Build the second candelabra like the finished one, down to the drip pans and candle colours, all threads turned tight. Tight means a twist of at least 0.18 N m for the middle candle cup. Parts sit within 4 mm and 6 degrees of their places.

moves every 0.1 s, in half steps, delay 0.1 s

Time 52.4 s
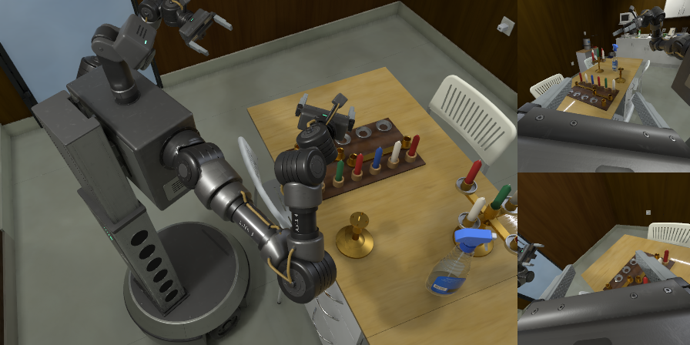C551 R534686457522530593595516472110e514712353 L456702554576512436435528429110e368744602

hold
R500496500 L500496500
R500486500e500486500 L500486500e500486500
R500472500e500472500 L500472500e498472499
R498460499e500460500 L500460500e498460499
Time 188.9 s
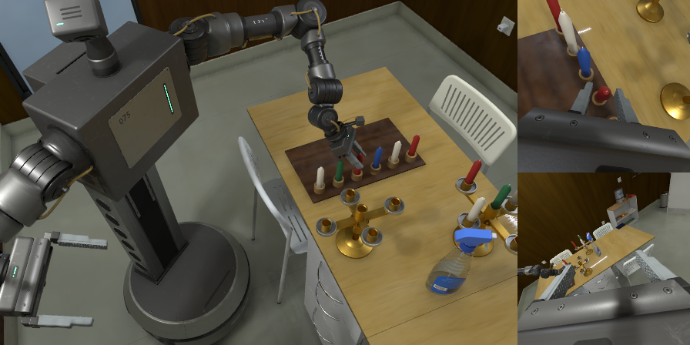C551 R429650323595530503498516401110e324677314 L569771477561576480468500405035e525682548

hold
hold
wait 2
L500470500
L500440500e501462507
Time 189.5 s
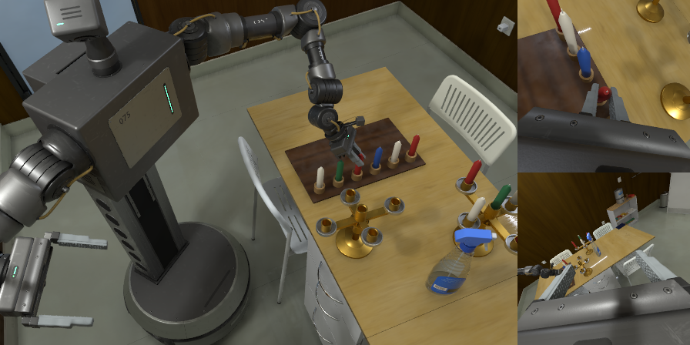C551 R429650323595530503498516401110e324677314 L569771477561577480468500405020e525682548

L501416494
L503406484500500500500
L506406466500502500500
L508410447500506500500
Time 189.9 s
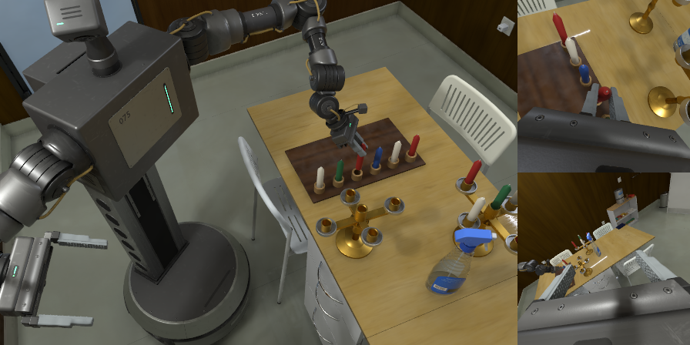C551 R429650323595530503498516401110e324677314 L569755476561576479468500405020e526673549

L510418428502506501500
L512428418502506501500e530450422
L513436410500508500500
L513442405501508498500
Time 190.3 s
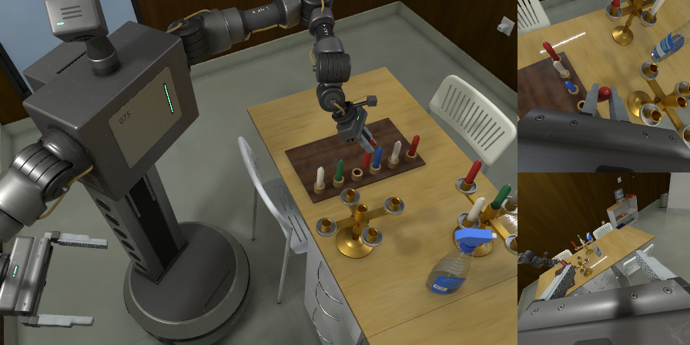C551 R430650323595530503498516401110e324677314 L571737462560577477463500407020e531663537

L512454403501506498500
L515462397500506500500
L514476395500508500500
L514484393498508499500
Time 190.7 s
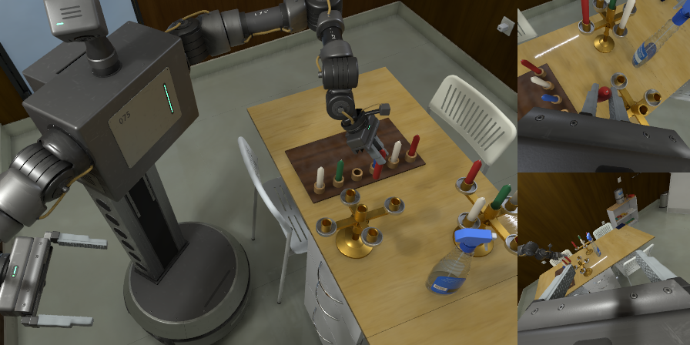C551 R429650323595530503498516401110e324677314 L574727441559577474459501409020e535657518

L513496401498508499500e502496416
L512502413500506500500
L510504428500504500500
L506508446498504499500
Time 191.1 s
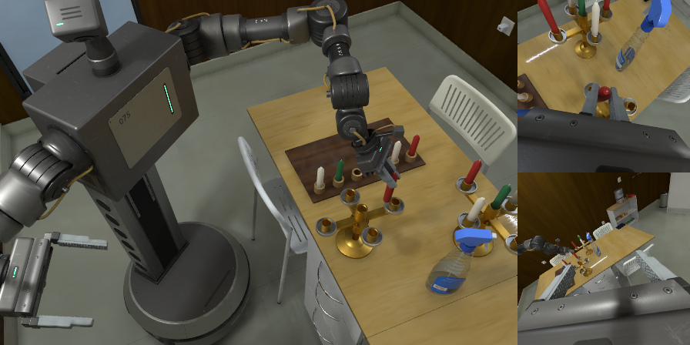C551 R430650323595530503498516401110e324677314 L577725419557577471454500411020e536656499

L504506471
L501502492
hold
hold
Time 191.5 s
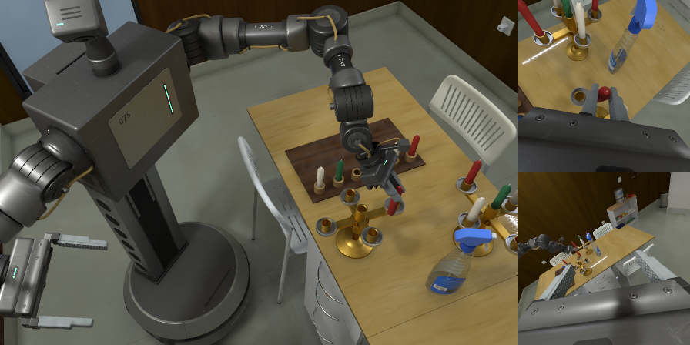C551 R430651322595530503498516401110e324677314 L578726412557576469452500412020e535657493

hold
hold
L515502526
L526504551
